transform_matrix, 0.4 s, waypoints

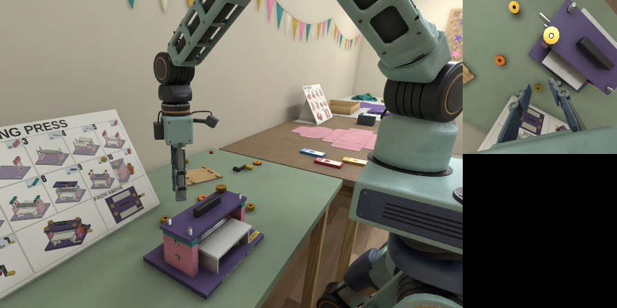R 481 213 905, -1 1 -100, -80 60 1, 45. Base. Camera 43 638 1203, 53 -79 -33, -83 -56 3
matrix: -0.601 -0.799 -0.011 0.481 -0.799 0.601 0.010 0.213 -0.001 0.015 -1.000 0.905; gripper: 0.045
base: 0.000 0.000 0.000

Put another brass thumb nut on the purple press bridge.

matrix: -0.428 -0.904 -0.005 0.511 -0.904 0.428 0.013 0.230 -0.010 0.010 -1.000 0.863
